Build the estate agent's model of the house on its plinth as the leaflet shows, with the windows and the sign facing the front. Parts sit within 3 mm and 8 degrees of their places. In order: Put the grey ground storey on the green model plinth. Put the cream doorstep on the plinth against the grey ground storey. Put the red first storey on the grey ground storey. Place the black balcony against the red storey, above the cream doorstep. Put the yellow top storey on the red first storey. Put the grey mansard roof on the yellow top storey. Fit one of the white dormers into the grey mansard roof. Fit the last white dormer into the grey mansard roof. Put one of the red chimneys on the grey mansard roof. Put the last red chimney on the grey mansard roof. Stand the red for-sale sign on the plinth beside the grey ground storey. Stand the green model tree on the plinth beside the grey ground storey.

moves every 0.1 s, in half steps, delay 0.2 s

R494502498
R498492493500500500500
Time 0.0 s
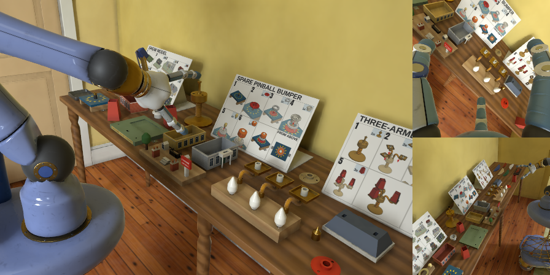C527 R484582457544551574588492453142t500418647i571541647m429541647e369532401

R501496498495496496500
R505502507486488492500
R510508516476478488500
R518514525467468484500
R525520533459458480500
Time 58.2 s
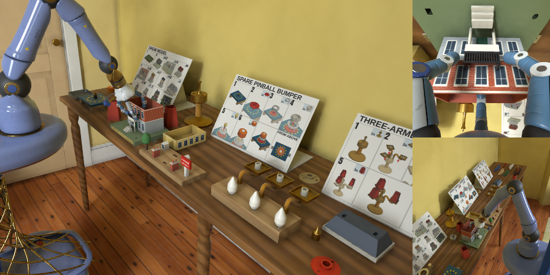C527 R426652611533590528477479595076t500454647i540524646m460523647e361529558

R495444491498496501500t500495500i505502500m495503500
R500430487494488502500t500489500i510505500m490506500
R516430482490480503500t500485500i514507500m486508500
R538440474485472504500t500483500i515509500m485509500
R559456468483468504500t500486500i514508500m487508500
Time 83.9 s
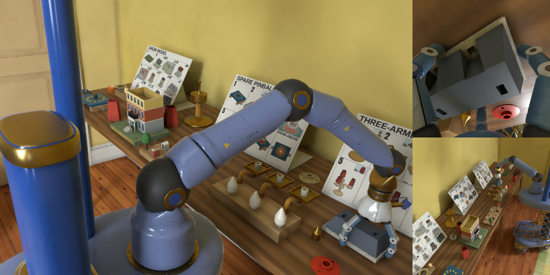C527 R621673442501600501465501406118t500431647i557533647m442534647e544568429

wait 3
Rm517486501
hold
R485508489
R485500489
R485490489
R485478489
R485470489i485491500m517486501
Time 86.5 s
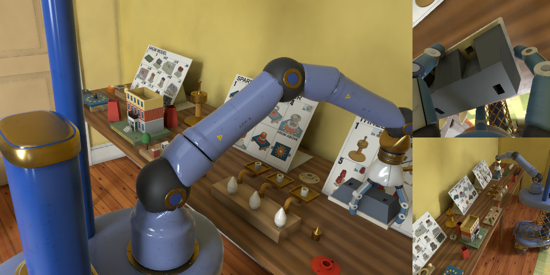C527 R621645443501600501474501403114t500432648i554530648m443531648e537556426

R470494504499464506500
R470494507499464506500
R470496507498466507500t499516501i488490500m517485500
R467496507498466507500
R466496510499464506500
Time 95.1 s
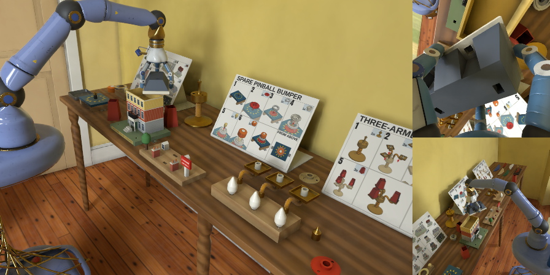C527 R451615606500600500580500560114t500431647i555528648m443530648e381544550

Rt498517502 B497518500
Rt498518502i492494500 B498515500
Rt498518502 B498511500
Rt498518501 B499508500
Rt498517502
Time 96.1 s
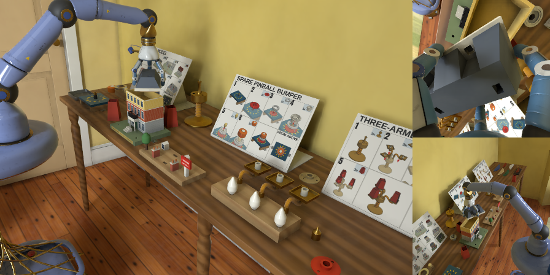C527 R443615613500600500580500559114t500431648i555529648m443530648e371544559

Rt498517502
Rt498517501
Rt498517501
Rt498518501
Rt498517502
R474526483t498517502
R468528494494492508500t498517502
R460530506494484508500t498518502
R455532510494476508500t498518502
R454530506494472508500t498518502
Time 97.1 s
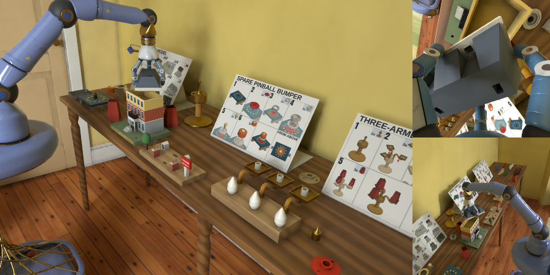C527 R442615615500600500578500563114t500431648i555529648m443530648e371544559

R453532504495466507500t498517502
R451532506495464507500t498517501
R453532504495466507500t498518501
R457532500495468507500t498518501
R460532498494470505500t498517502
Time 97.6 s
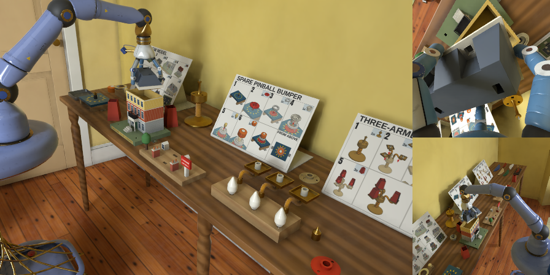C527 R436616622501600500557499582114t500431648i555529648m443530648e369544561

R463534498494474505500t498517502
R466534495494480505500t498517502
R472534490494484505500t498518502
R477538486495490507500t498518502
R478542484t498518502
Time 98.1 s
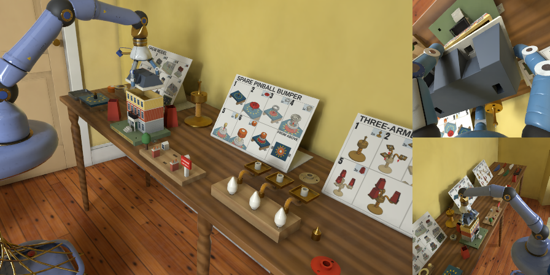C527 R432619626502600500537499593114t500431648i555529648m443530648e368544562

R480536483496498504500t498517501
Rt498517501
Rt498517501
Rt498517502
Rt498517502
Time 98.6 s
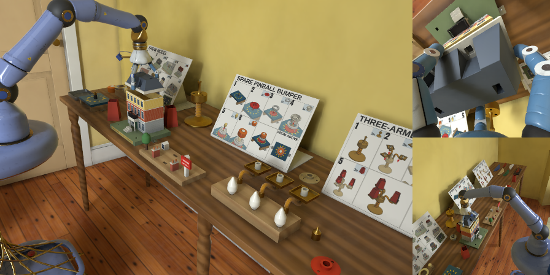C527 R432623626501600500534499594114t500431647i555529648m443530648e369544562

R480524483t498517502
R480530483t498518502
R481532482497498505500t498518502
R480530480t498517502
R481528482t498517501
R481524485t498517501
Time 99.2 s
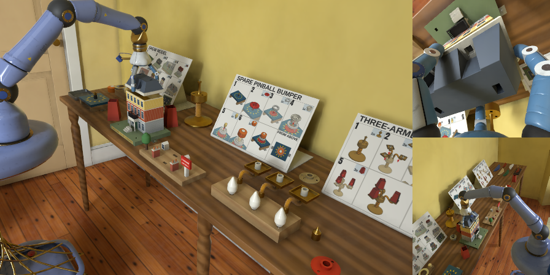C527 R432625626501600501534499594114t500431648i555529648m443530648e369544562

R481522485496498504500t498518502
Rt498517502
R482520486t498517502
R484522488t498517502
R484524488t498518502
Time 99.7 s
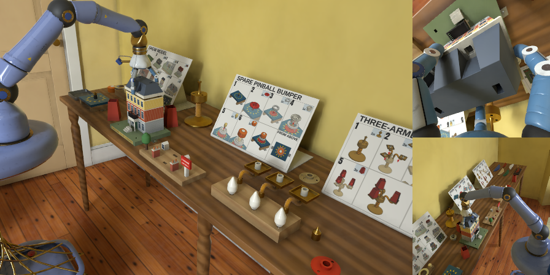C527 R431627625501600501533499594114t500431648i555529648m443530648e369544562

R482524486t498518501
Rt498518501
Rt498517501
Rt498517502
Rt498517502
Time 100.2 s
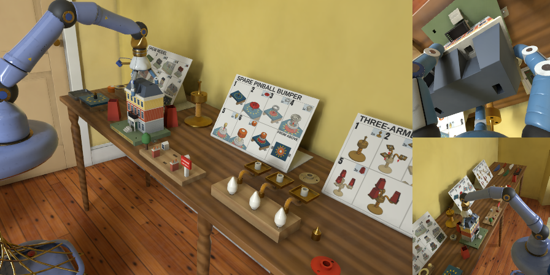C527 R431629625501600501533499594114t500431647i555529648m443530648e370545562

Rt498517502
Rt498518502
R482516486t498518502
Rt498518502
Rt498518501
Rt498518501
Rt498517501
Rt498516502
R484516488t499509502i496496501m509491501
R484516488497500503500t500501500i499500500m501499500
Rt500499500i501501500m499501500
Rt500499500i501501500m499500500
R487514488t500498500i502501500m499500501
Rt500498500i503501500m498500501
Rt500493499i508506500m493504500
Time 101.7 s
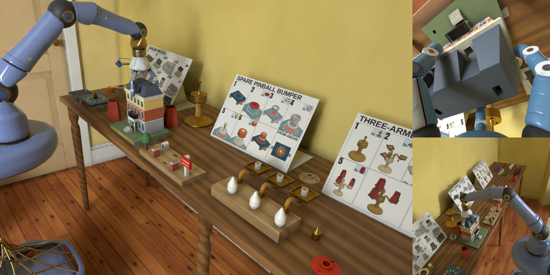C527 R431630625501600500533499594119t500429647i556530648m441532648e369545562

Rt500495499i508507499m494505499
Ri506506499
Ri503503499
Rt500501500
Rm500501499
R484504488i501501500
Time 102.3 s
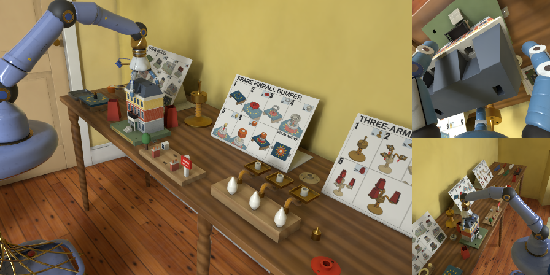C527 R431630625501600501533499594135t500423646i565537647m434537647e369545562

R484484488
R484462485t500506500i496498500m504498500
R484444482498502504500t500512500i490495500m509495500
R489436470500506503500t500511500i490494500m511494500
R502436448500512500500t500508500i491495500m511494500
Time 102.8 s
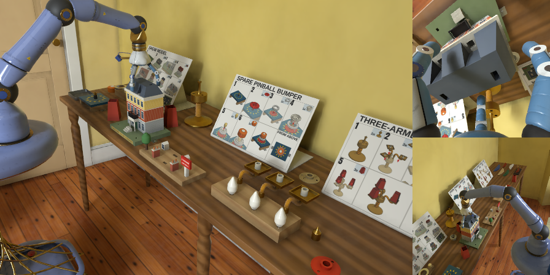C527 R431621625502600501533498594130t500428647i563537647m437536646e368543561

R515450426501514499500t500505500i490494500m511494500
R526476408503514497500t500504500i490494500m511494500
R533500399504514496500t500505500i490494500m511494500
R536514396507516496500t500507500i490494500m511494500
R538522397507516496500t500509500i490494500m510494500
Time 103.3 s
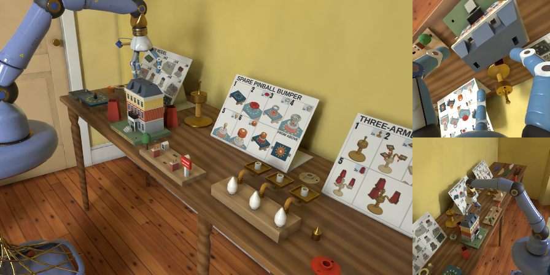C527 R438605610507600506544492589096t500440647i548528647m454527646e364536552

R539528399506514495500t500509500i490494500m510494500
R540534403506514495500t500509500i490494500m510494500
R538544407509516495500t500510500i489494500m510494500
R535554413509516495500t500512500i489494500m510494500
R530562420507516493500t500512500i495497500m504497500
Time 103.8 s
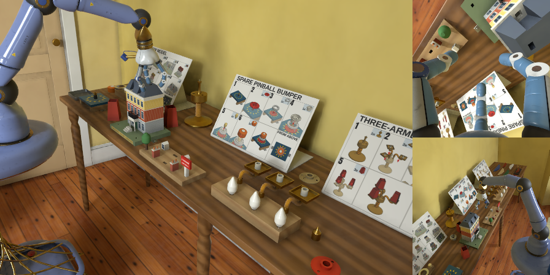C527 R450613585512599511556484582065t500453647i533519647m469518647e363532540

R527572428507514493500t500512500i495497500m504498500
R522584440509514495500t500506500i498499499m501499500
R516588451509514495500t500502499i492496498m507496498
R509586465509514495500t500502500i499499500m501500500
R506578476507512496500t500501500m501500500
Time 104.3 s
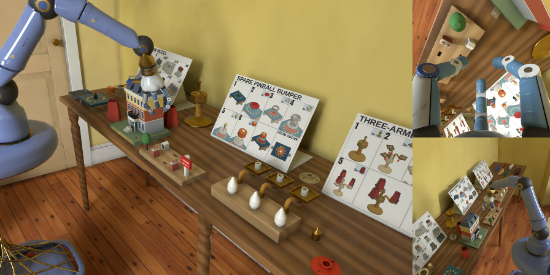C527 R459632567518597516565476572041t500469647i524514647m476514646e368534533

R502572485507510496500t500505499i497498499m504498499
R498564489504508496500t500503500i501501500m498501500
R498552491504508496500t500502500i497499499m502499500
R496542496t500500501i502501501m497502501
R496534496503502500500t500501501m498501501
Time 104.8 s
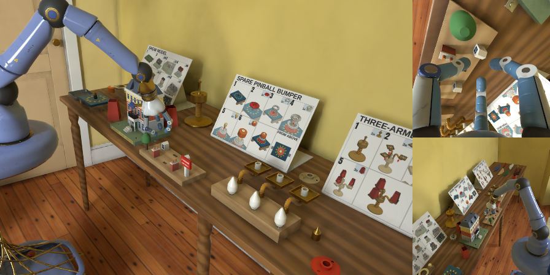C527 R461651562523595519571470564034t500473646i521512646m479512646e376540530

R496522496t500501500
R497510497
R497504497501500499500
R497500497
hold
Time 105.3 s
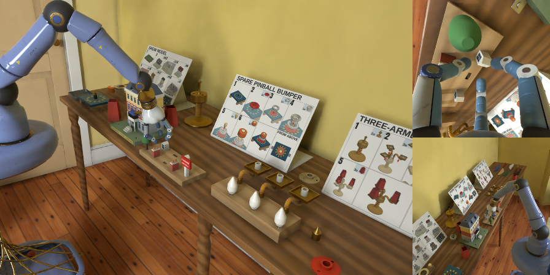C527 R461657562524595520572469562036t500474646i522513647m478513647e380543529

hold
hold
R497498497
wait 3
R497510497
R497520497500500500500
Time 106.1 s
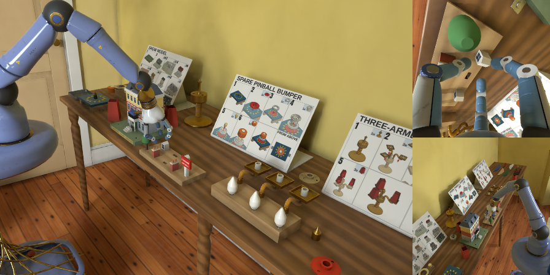C527 R461657562524595520572468562036t500474646i522513647m477513647e380542529

R499528496
R497530497
R497526497
R497522497t500502500i497499500m502498500
R496518496t500504500i495497500m504497500
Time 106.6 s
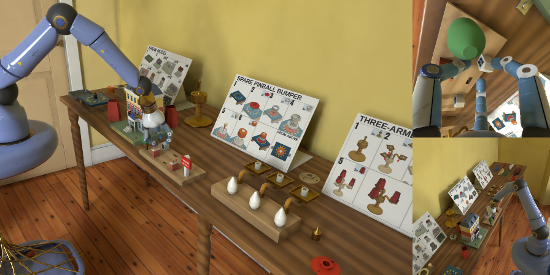C527 R461662562524595520572469562036t500474646i522513647m477513647e383545530

R496514496t500504500m505497500
Rt500504500i495497500m505497500
Rt500504500m504498500
Rt500502500i499499499m501500499
Rt500502499i495497497m505498497
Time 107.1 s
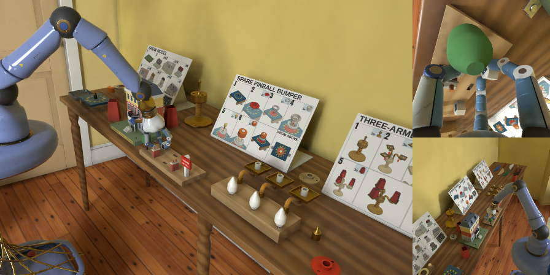C527 R461666562524595520572469562026t500478646i518510647m482510647e385547529

Rt500502499i494497497m506497497
Rt500503499i493497498m507497498
R497496497i493498498
R497490497
R497484497
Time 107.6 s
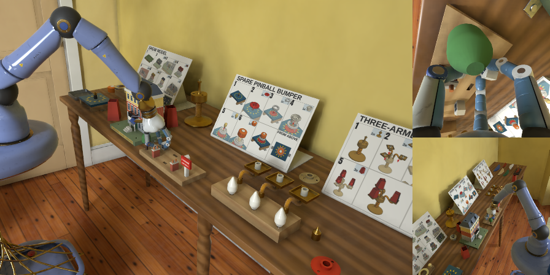C527 R461666562524595520572469562021t500482645i517508646m483508646e385547529

R499482496
R499478496
R497476497
R497484497
hold
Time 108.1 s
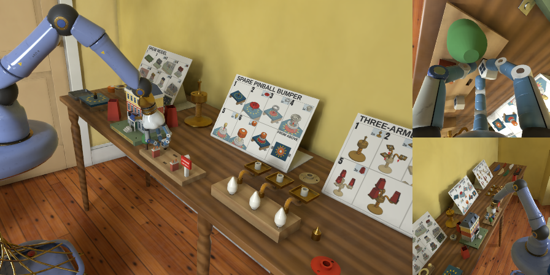C527 R461662562524595520572469562020t500483645i517507646m483508647e382545529

hold
hold
R497480497
R497456497
R497432497
